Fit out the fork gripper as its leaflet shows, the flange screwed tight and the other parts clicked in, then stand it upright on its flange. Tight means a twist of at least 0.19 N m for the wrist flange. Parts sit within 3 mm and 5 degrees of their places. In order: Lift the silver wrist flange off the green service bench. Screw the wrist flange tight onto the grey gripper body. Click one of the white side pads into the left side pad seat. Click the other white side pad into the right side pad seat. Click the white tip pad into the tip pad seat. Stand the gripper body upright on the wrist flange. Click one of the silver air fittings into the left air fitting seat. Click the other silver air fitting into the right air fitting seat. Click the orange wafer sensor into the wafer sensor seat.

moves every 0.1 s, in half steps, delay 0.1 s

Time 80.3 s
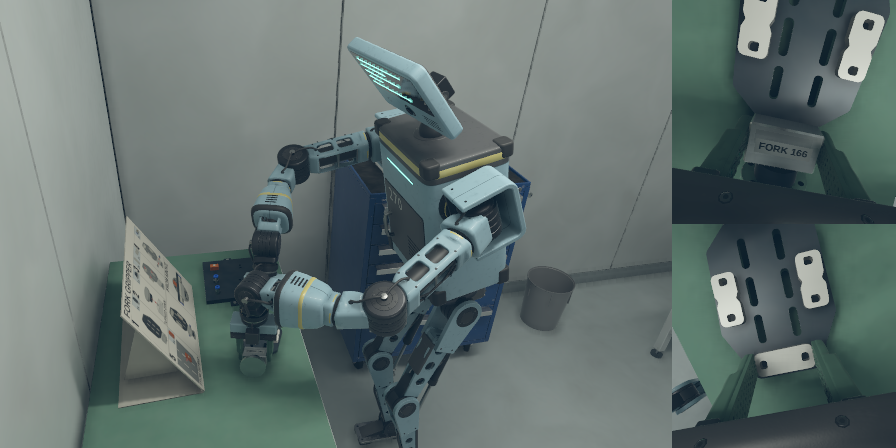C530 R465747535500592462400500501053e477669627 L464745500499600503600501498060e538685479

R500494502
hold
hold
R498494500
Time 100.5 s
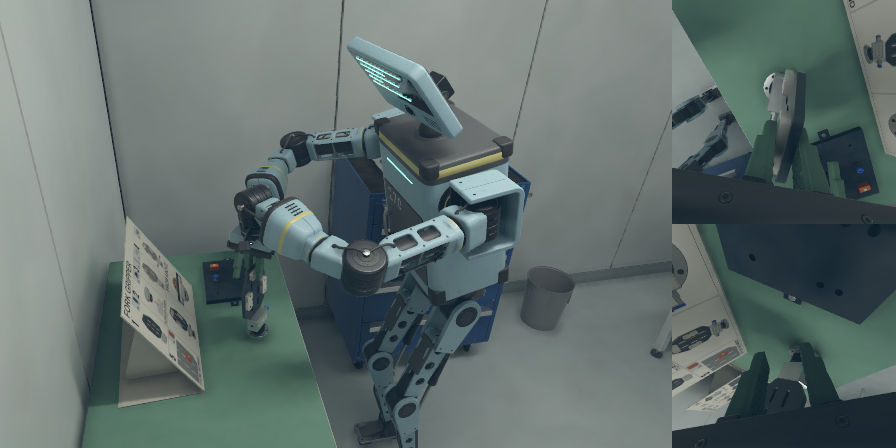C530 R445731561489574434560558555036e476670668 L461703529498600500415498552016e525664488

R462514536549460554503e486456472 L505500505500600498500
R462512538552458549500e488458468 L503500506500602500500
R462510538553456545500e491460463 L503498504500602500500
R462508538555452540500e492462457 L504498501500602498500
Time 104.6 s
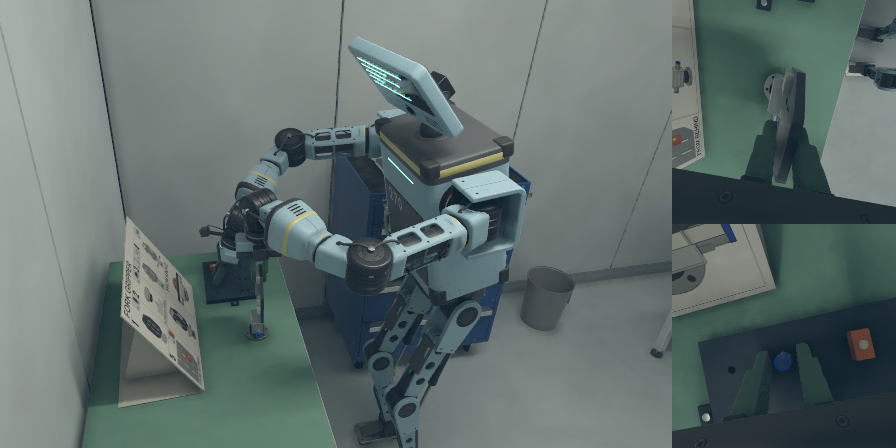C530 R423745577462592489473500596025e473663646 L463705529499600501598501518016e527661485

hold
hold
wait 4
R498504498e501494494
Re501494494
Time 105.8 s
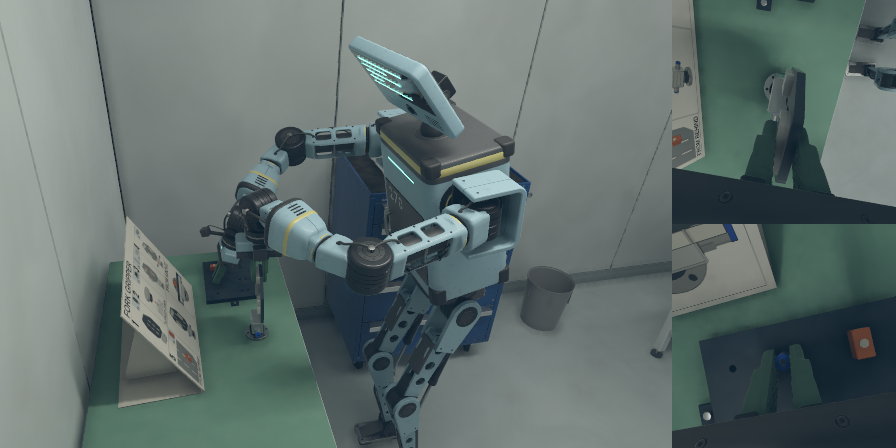C530 R423745576462592489473500596013e473662646 L463705529499600501598501518016e527661485

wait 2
R496502499
R496496499
R498484498
R498472498500502498500
R503466493493508495500
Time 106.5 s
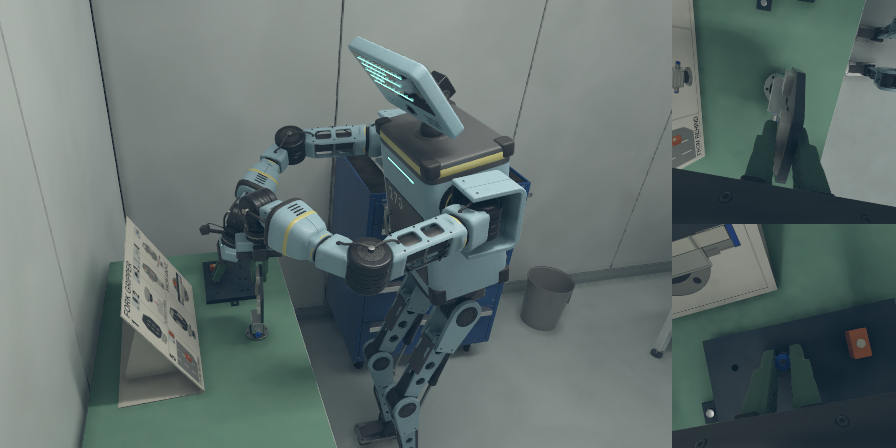C530 R423742576462592489473500596013e473661646 L463705529499600501598501518016e527661485

R510466488484514493500
R519472480471524487500
R525484473460532481500
R534498465452540473500e501520538
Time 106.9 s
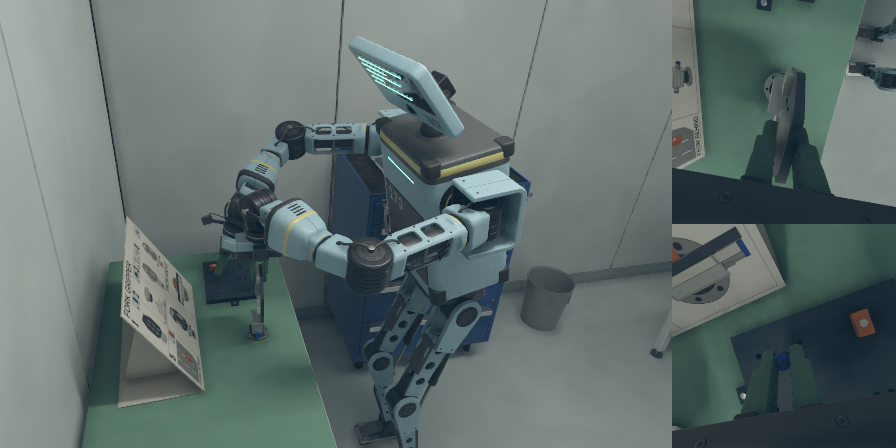C530 R428735573468592476491522597013e473659653 L463705529499600501598501518016e527661485

R538504462447544465500e503530538
R541508460445546458500e505540538
R541506460448546453500
R541506461452542450500
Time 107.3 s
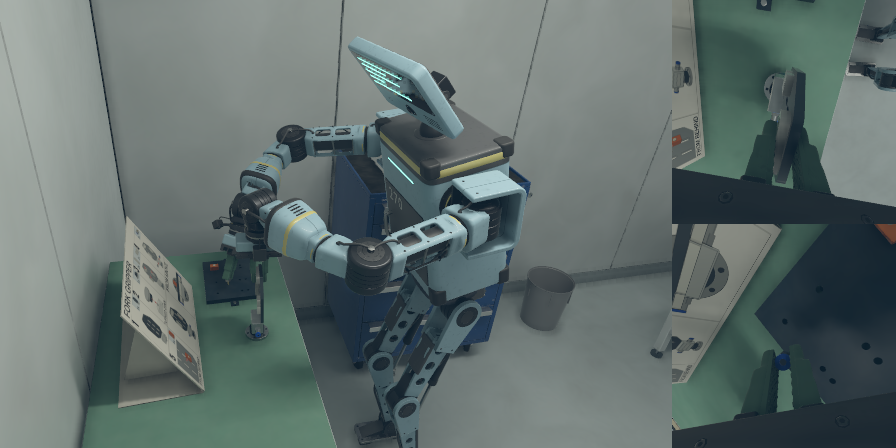C530 R437736564482585450534553578013e474667660 L463705529499600501598501518016e527661485

R540504462453540446500
R542506463456538441500
R542506463459534437500
R542504463463530434500
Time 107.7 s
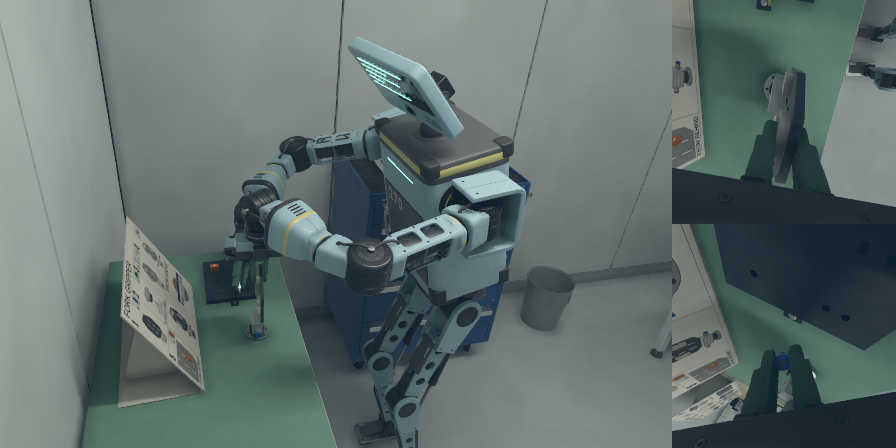C530 R447736556498569427575549544013e478679665 L463705529499600501598501518016e527661485

R542504463467528433500
R540504462471522434500
R536508463474516440500
R528512464481512455500
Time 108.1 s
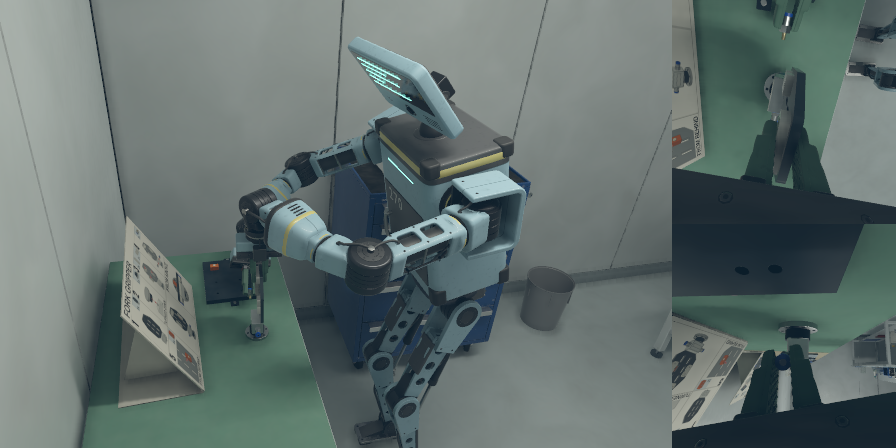C530 R454737550511550414595519523013e482689664 L463705529499600501598501518016e527661485

R519514470490508467500
R512514475495504483500e508516478
R505512483e503506483
R500510490e500502492
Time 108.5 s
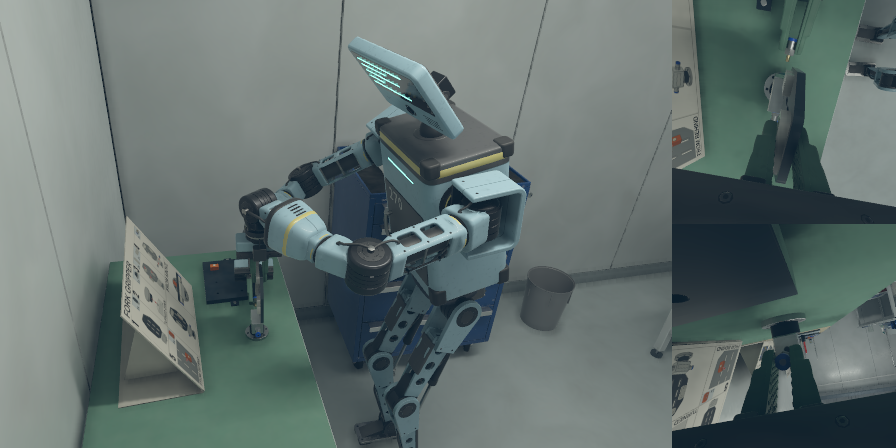C530 R459739544516541410598501518013e486697659 L463705529499600501598501518016e527661485

hold
R498504498500500498500
hold
hold
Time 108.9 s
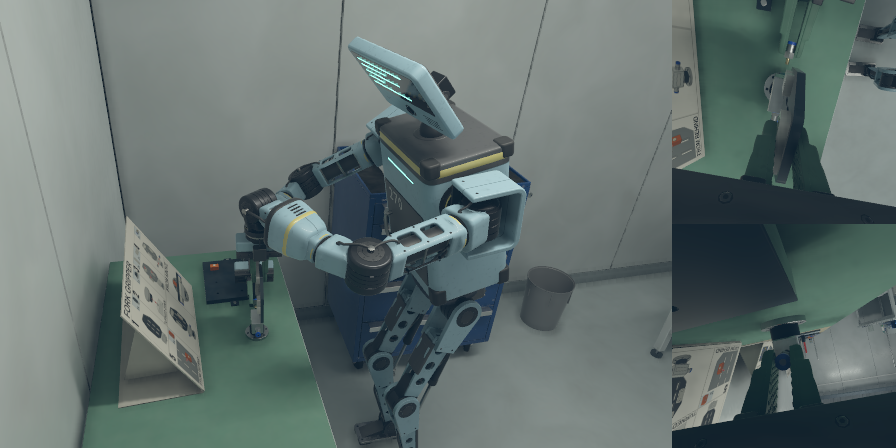C530 R459740543516541410598500517013e486698658 L463705529499600501598501518016e527661485

R498502498
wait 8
R498504490500498500500
R499504484
R502506477498498500500
R501506475498498500500
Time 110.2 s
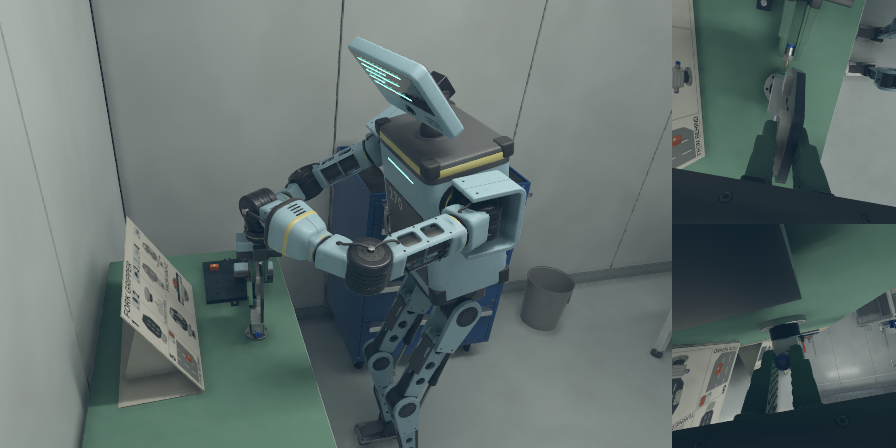C530 R459740541517540410598501518013e486699655 L463705529499600502598501518016e527661485

R504504477
R501502482
R499502482
R500502480
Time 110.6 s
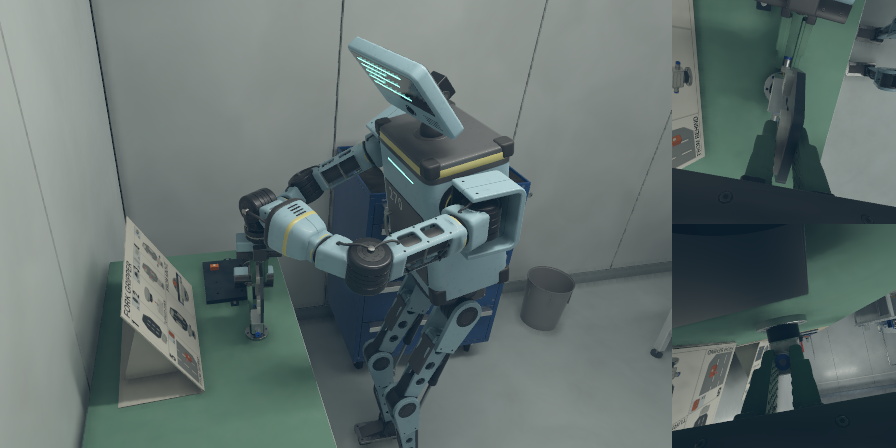C530 R460740537517540410598501519013e486699651 L463705529499600501598501518016e527661485

R502502479
R503502475
R505502471
R504502469
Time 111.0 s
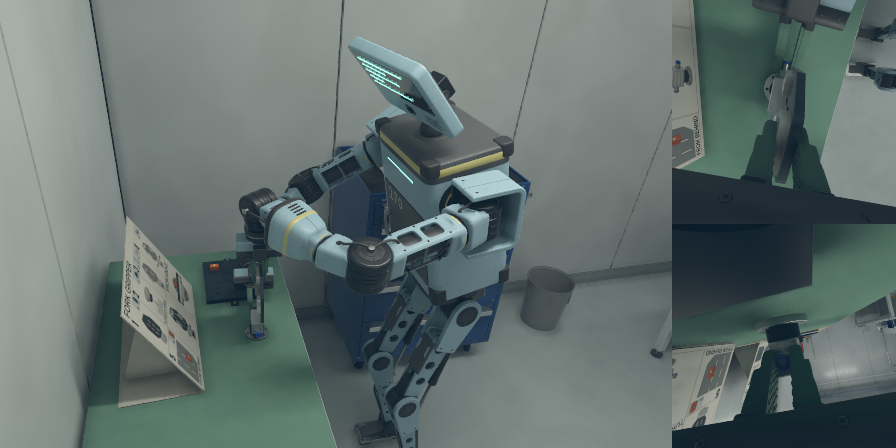C530 R460740536518540410598501519013e486699650 L463705529499600501598501519016e527661485

R505502471
hold
hold
hold
R502502481
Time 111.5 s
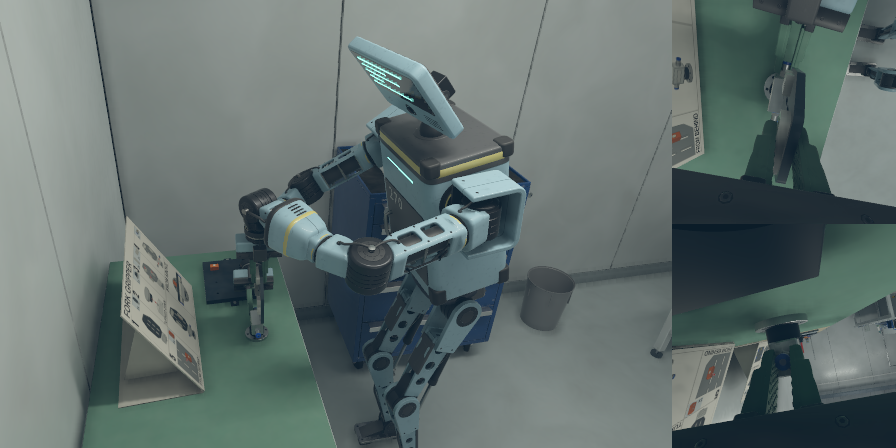C530 R460740535518540410598501520013e486699649 L463705528499600501598501520016e527661484

R502502487
R501502496
R500502500
R500502500
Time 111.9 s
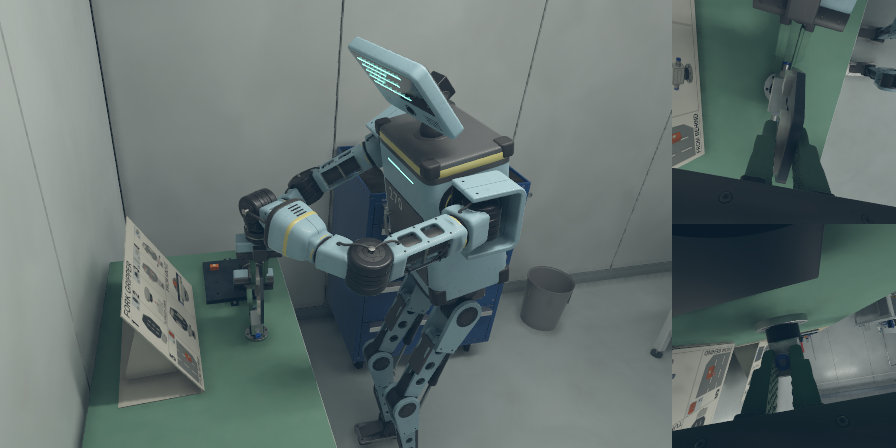C530 R460740535517540410598501519013e486699650 L463705528499600501598501519016e527661484

hold
R498502500
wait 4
R498502500500498500512
hold
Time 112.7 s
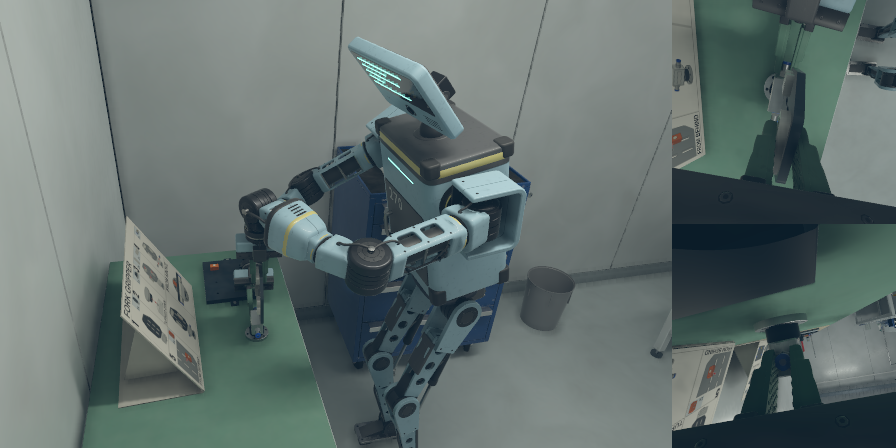C530 R460740535517539410598501519013e487700650 L463705528499600501598501518016e527661485

hold
hold
R496502501
R496498509 L502534502
R494492520 L502532502
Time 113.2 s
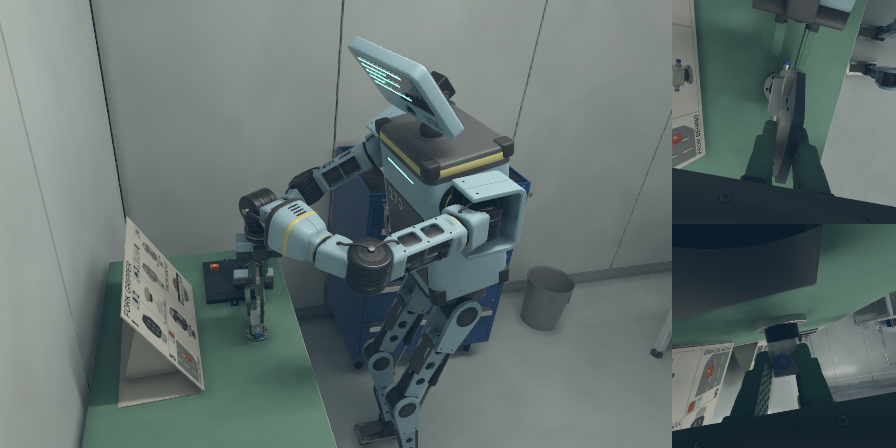C530 R460740535518539410598501520025e487700651 L463705528499600501598501518016e527661485

R490480534 L500524502
R487466547501500504500e486472554 L501516504
R481460559505498513500 L503506504
R476462564509496525504 L503496504
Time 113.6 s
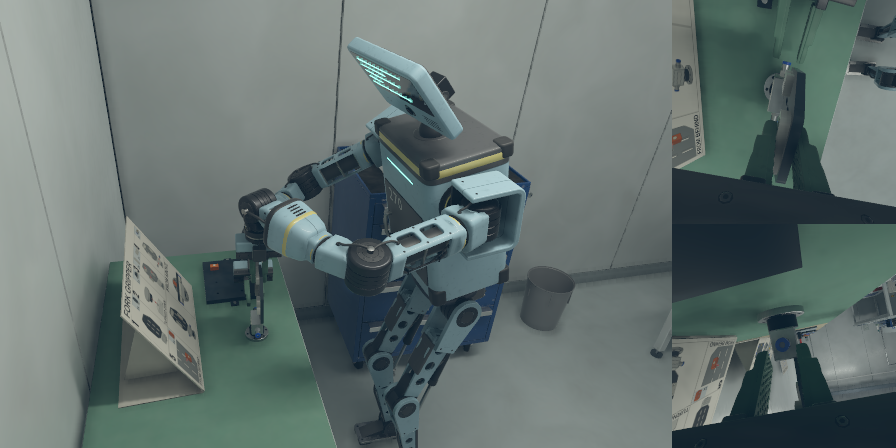C530 R458735544517540410598504520025e484694662 L463705528499600501598501518016e527661484

R469474563516490540500 L500490502502492500500
R466488557522484553500 L500486502502482500500
R462502556528480562503 L498490502500462500500
R460514555533476567505 L498496502500442500500
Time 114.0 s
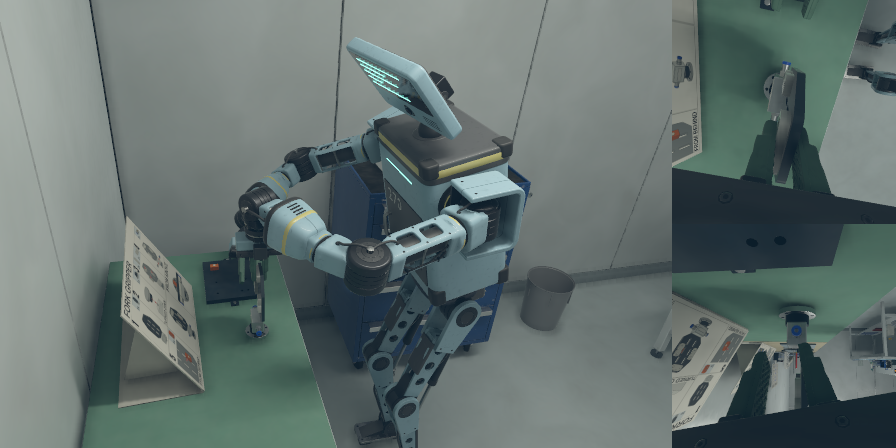C530 R451729557508556417590532530032e480682671 L463703529499600502596500528016e527661485

R458516555535470567500e483442509 L497498505500424500500
R456516557538466562503 L497500505500410500500e497498507
R456516559542464559500 L497500505500402500500
R458514557545462554503 L497500505502402500500
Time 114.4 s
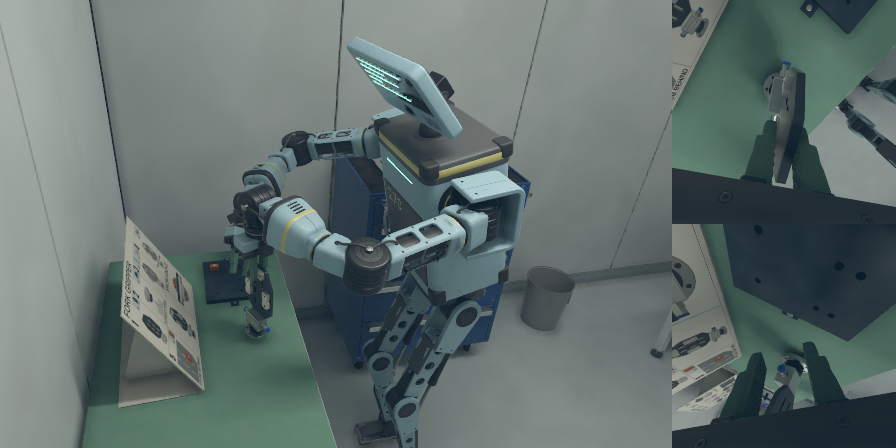C530 R441732569492576436557557560037e477670673 L463703529499600501563500577016e526661486

R458514557548460550500 L496502503502408500500
R458510557550456547503 L496500501500416500500
R458510559553454543500e490462481 L496502501500434500500e496500503
R460510559554454536500e490464478 L498508502500454500500
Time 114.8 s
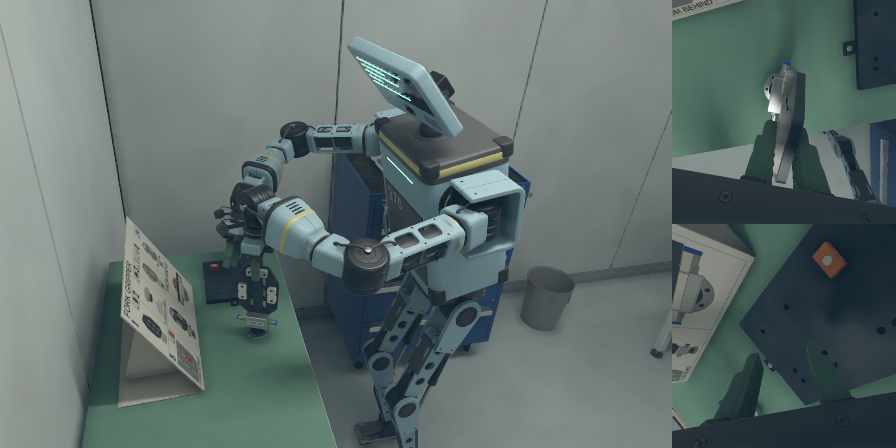C530 R433733580479588458518546587043e476665671 L462703530499600501509499600016e526663487

R464508554551458531500e492472477 L500514500500474500500
R468506545545466522503 L502518500
R478504533535474514500 L502522500
R486504521522484508500 L502530500
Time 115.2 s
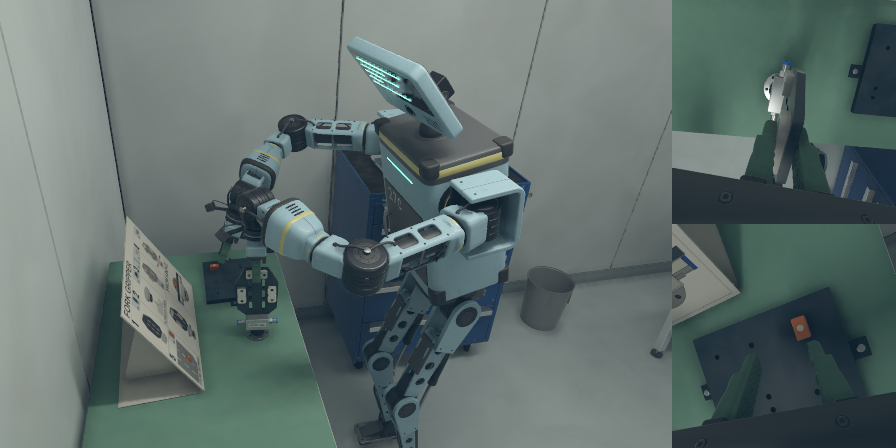C530 R424735592466593485479508597046e474657666 L461705530498600501487499599016e526663487

R492506510511492504500 L502534500
R496504503 L502536500
L502538500
hold
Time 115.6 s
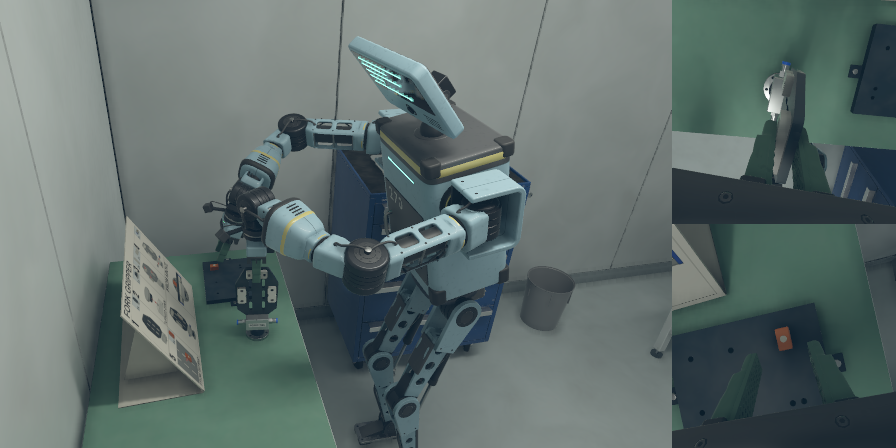C530 R423735595464593490473500596046e474657665 L461705530498600501487499599016e525663487

hold
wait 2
R496496499
hold
hold
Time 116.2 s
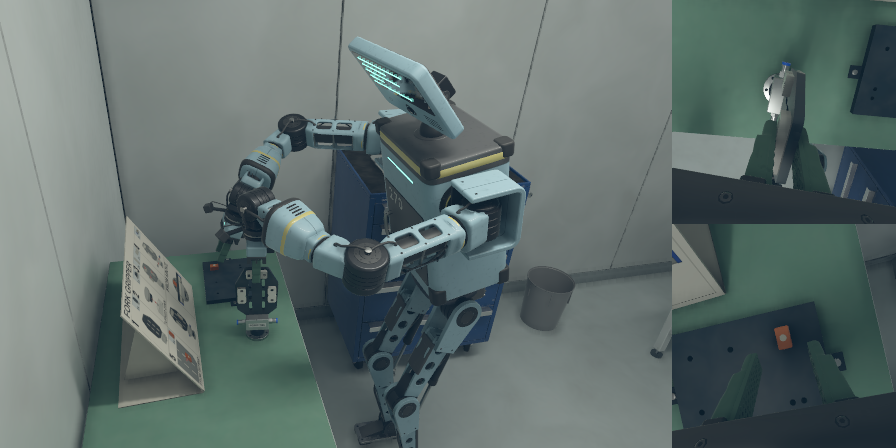C530 R423735595464593490473500596046e474657665 L461705530498600501487499599016e525663487

hold
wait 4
R491514498500500500491
R485530495500500500483
R482542493
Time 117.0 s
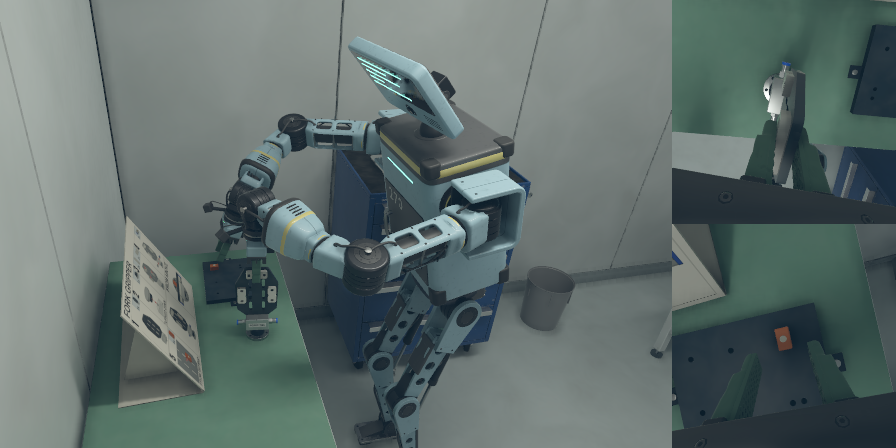C530 R422737595464593490473500596033e474659664 L461705530498600501487499599016e525663487

R480542494500498500500
R485534495
R489520496
R493510497
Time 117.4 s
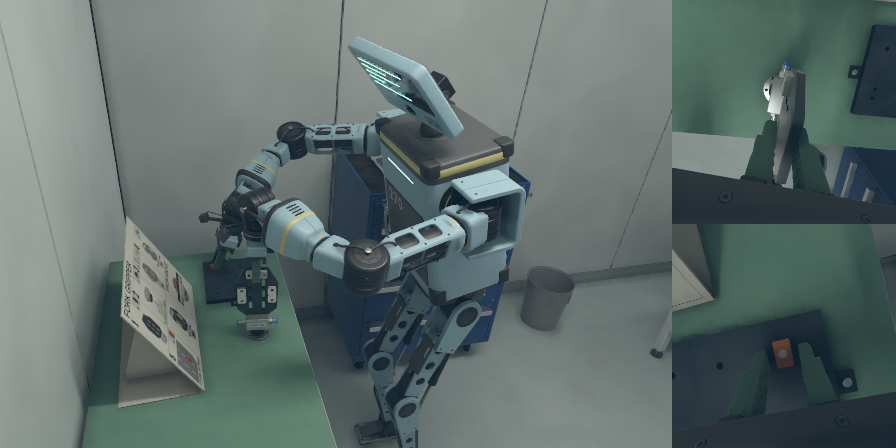C530 R420744594464593490473500596029e474663661 L461705530498600501487499599016e525663487

R496504499500500500497
R498502498500500500497
R498502498500500500473
hold
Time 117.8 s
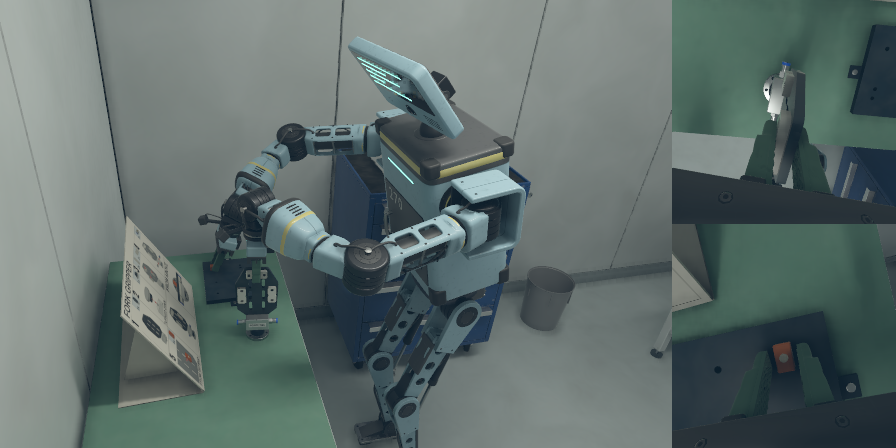C530 R419745593464593490473500596026e474664661 L461705530498600501487499599016e525663487

hold
hold
hold
hold
hold
hold
R498504500
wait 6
R498500498e497492496
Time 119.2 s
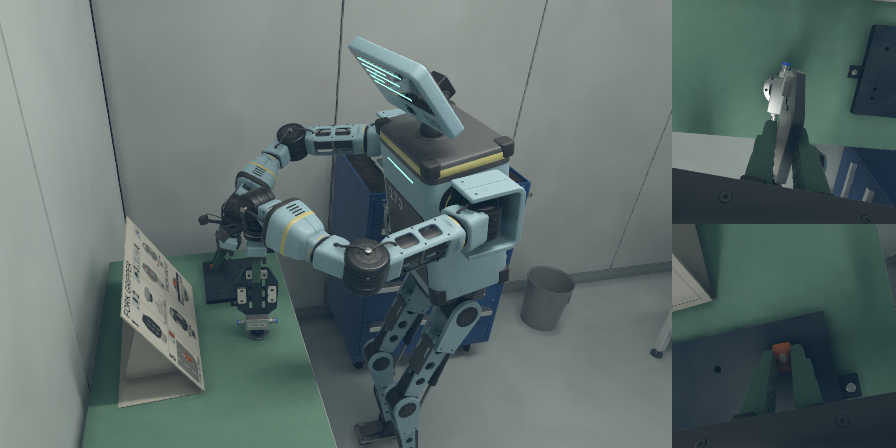C530 R419745593464593490473500596015e474664661 L461705530498600501487499599016e525663487

R498494498
R501480494496504499500
R506470487489510496500
R517464472476520490500
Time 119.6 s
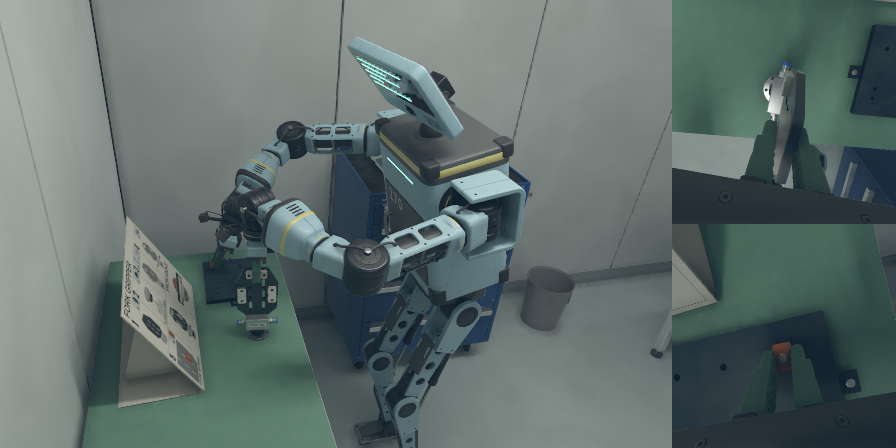C530 R420742593464593488475502597015e473662661 L461705530498600501487499599016e525664487

R527464458464530484500
R538468446453540477500
R546474434445546470500e506514523
R550476431444548462500e506520519
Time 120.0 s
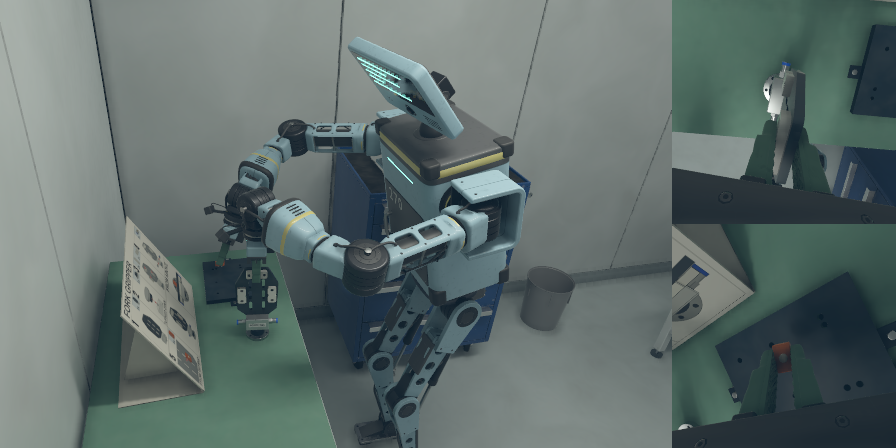C530 R428734581473590466507537593015e475663667 L461705530498600501487499599016e525663487

R550474429445548456500e507526517
R552478431447546449500e509534513
R550474431449544447500e508534509
R552474431452540442500e509538504
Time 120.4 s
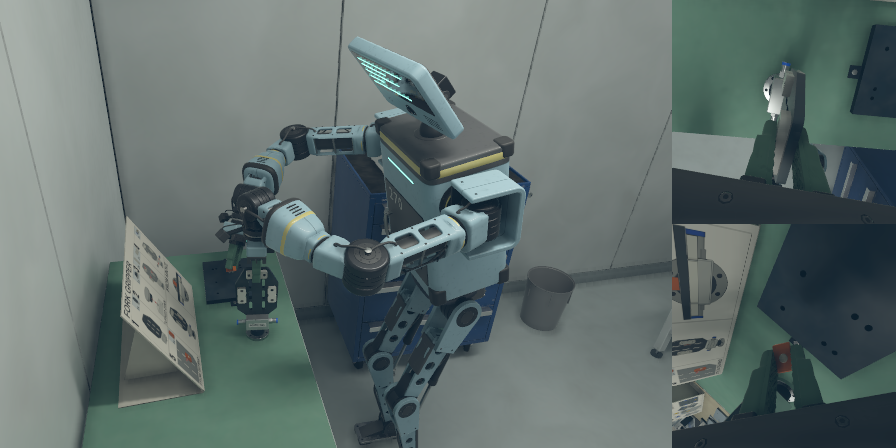C530 R438729568485580442547557567015e476667669 L461705530498600501487499599016e525663487

R552474433455536437500e510542498
R552472433457534433500e511544492
R550474433460530432500e510546488
R548476434465524433500
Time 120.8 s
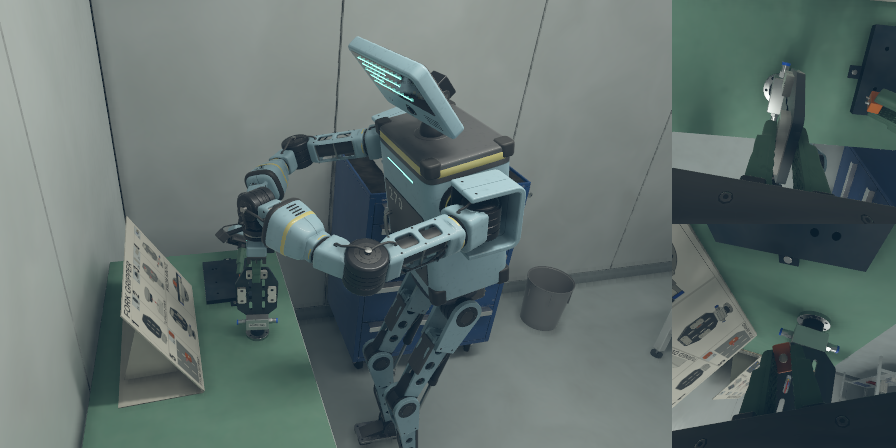C530 R452721552501558418589537527015e478678668 L461705530498600501487499599016e525663487

R545482436469518437500
R534490445478512449500
R524500455485508464500
R512506467492504481500
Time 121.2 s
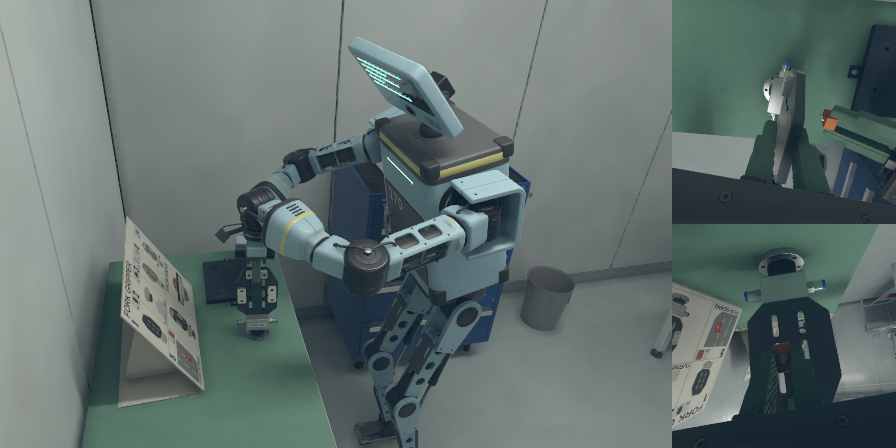C530 R459719541511541410599506514015e480686663 L461705530498600501487499599016e525664487

R504510479
R500508490500500498500
hold
hold
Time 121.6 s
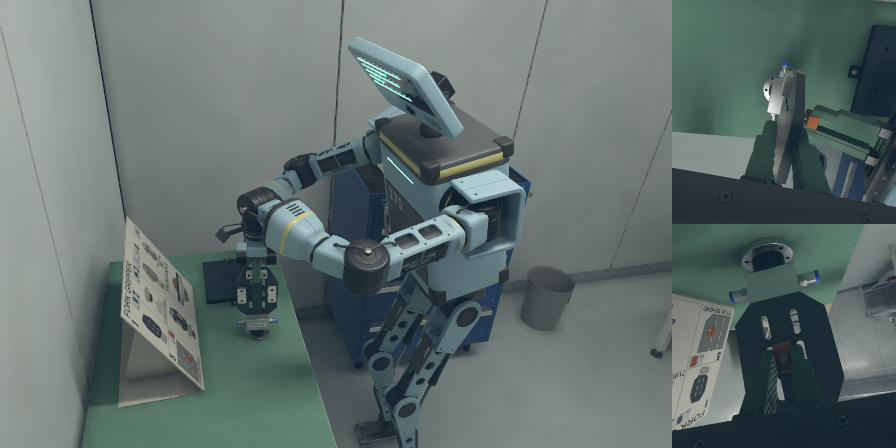C530 R461720537512538408599500513015e481690659 L461705530498600501487499599016e525664487

hold
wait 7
R498502492
R499502484
R500502480498498500500
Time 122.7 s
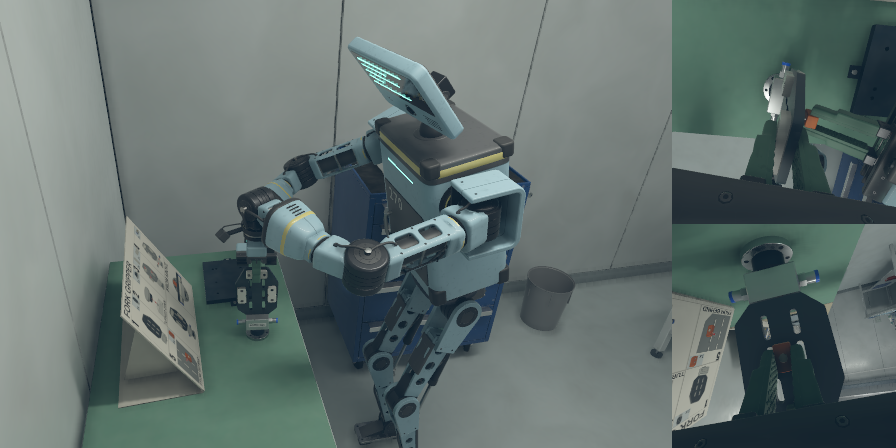C530 R461720537512538408599501513015e481690659 L461705530498600501487499599016e525664487

R500502478
R500502480
R500500480
R501502482
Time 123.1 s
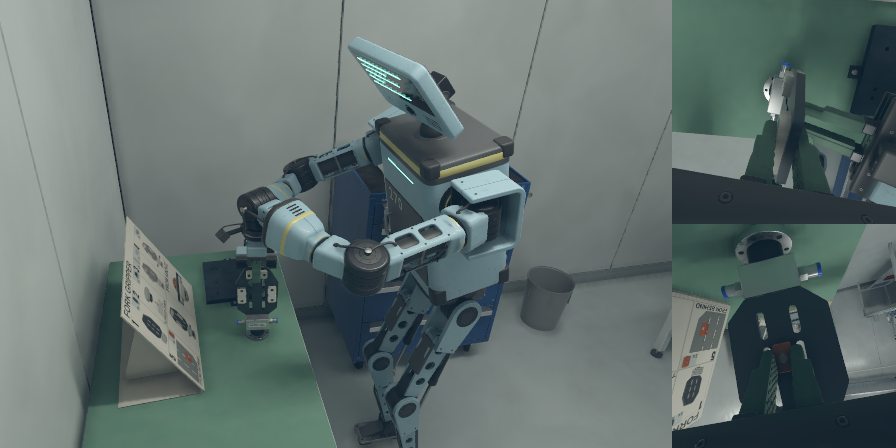C530 R461719532513538408599501514015e481690654 L461705530498600501487499599016e525664487

R500502478
R501502473
R501504473
R501504473
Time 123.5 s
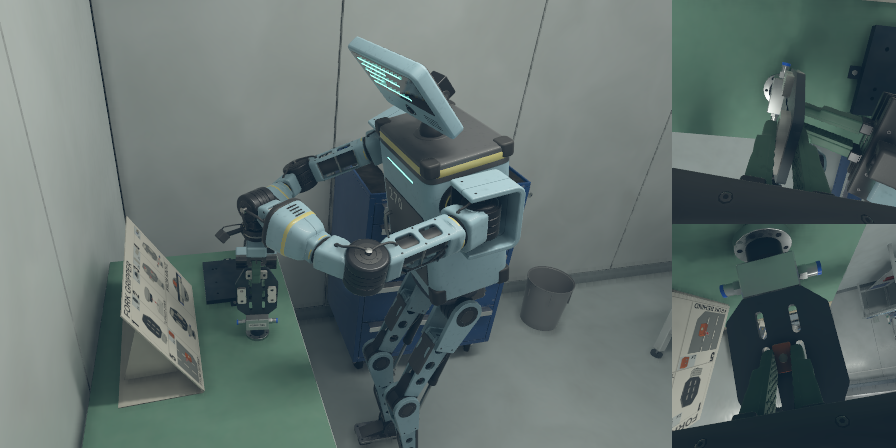C530 R461719532513538409599501515015e481690654 L461705530498600501486499599016e526664487

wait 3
R502504477
R501504482
R500504490
R497504496
R498504500
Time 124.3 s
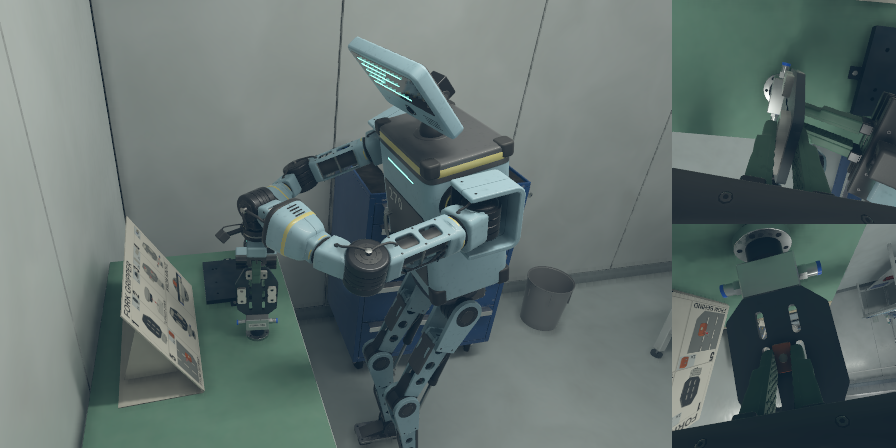C530 R461719532513538408599501515015e481690654 L461705530497600501486499599016e526664487

R496502503
hold
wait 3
R496502503502500500512
hold
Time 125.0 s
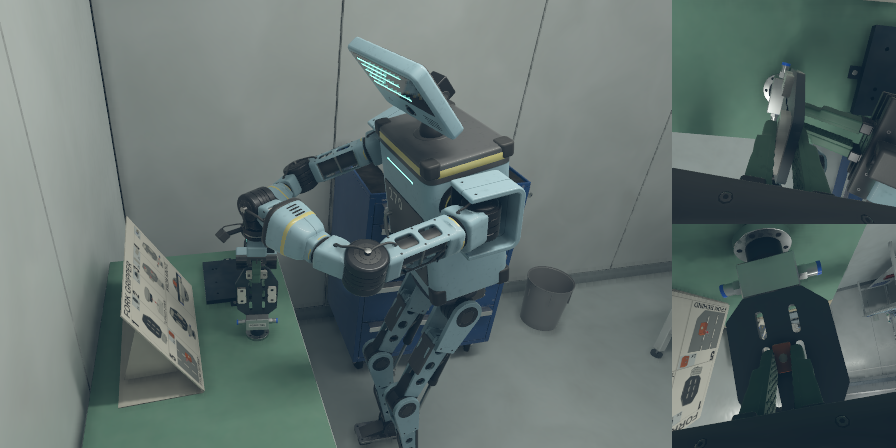C530 R461719532513537408599501514015e481691654 L461705530497600501487499599016e525664487

hold
hold
hold
hold
R496502501500500500500 L502536500
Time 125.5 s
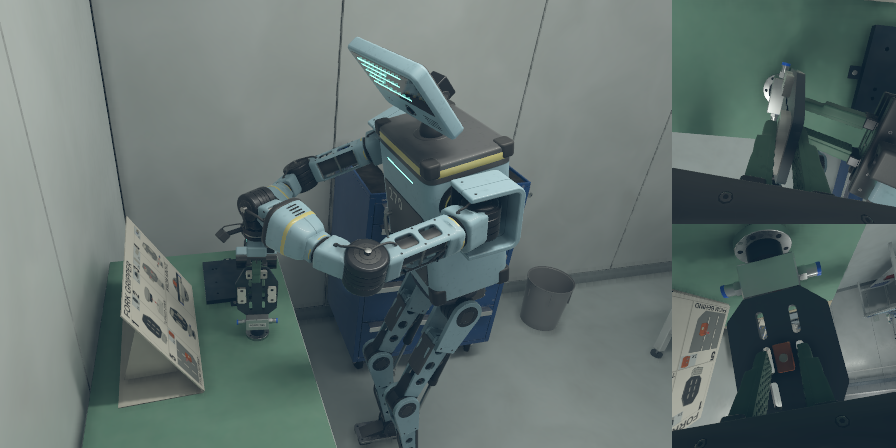C530 R461719532513538408599501514027e481691655 L461705530497600500487499599016e525664487

R497500507 L502534500
R495496515 L502530500
R491488528 L502524500500500498500
R491478540e495480540 L502516500500500500505
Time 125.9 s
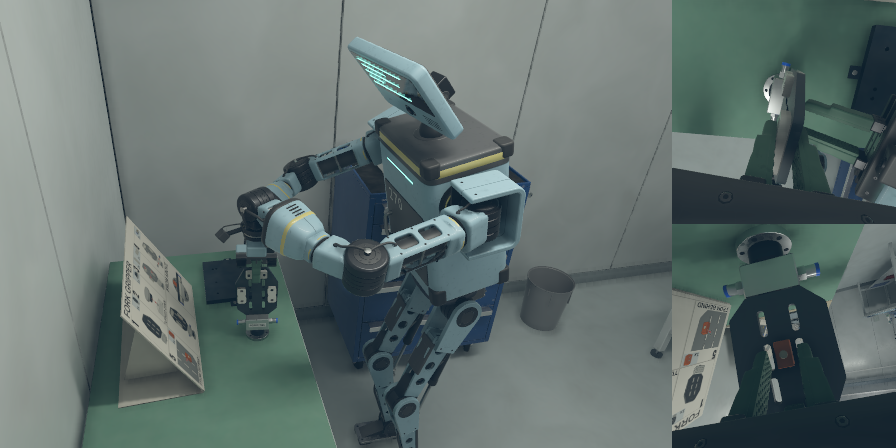C530 R461718536513537408599501514027e481690658 L461705530498600501487499599016e525664487

R491470551 L500510500
R491462559 L500506500500500500515
R491458561
R493456556 L502502500498500500515
